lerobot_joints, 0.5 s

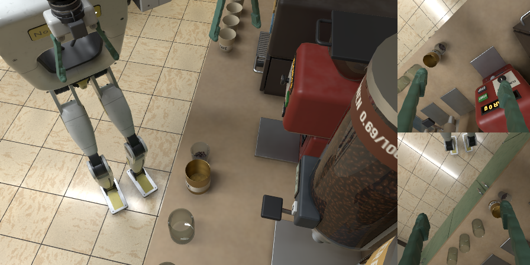R joints 169 7 -95 104 -75 55 -168, 353 -16 1371, 0 0 -100, 0 100 0, 124. L joints 15 137 34 116 -71 47 142, 428 381 1355, 14 -7 -99, 8 99 -6, 124. Torso joints 512. Camera 1029 -118 1987, -48 30 -83, 54 84 -1
{"right_j1.pos": 169.1, "right_j2.pos": 6.9, "right_j3.pos": -94.7, "right_j4.pos": 103.9, "right_j5.pos": -75.2, "right_j6.pos": 55.3, "right_j7.pos": -167.8, "right_grip.pos": 100, "left_j1.pos": 15.0, "left_j2.pos": 136.8, "left_j3.pos": 33.9, "left_j4.pos": 116.1, "left_j5.pos": -71.4, "left_j6.pos": 47.3, "left_j7.pos": 141.7, "left_grip.pos": 100, "t1.pos": 511.7}

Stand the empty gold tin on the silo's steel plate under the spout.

{"right_j1.pos": 169.3, "right_j2.pos": 6.7, "right_j3.pos": -94.8, "right_j4.pos": 103.6, "right_j5.pos": -75.3, "right_j6.pos": 55.5, "right_j7.pos": -168.0, "right_grip.pos": 100, "left_j1.pos": 17.9, "left_j2.pos": 112.9, "left_j3.pos": 32.3, "left_j4.pos": 131.2, "left_j5.pos": -64.7, "left_j6.pos": 25.5, "left_j7.pos": 138.2, "left_grip.pos": 100, "t1.pos": 510.9}
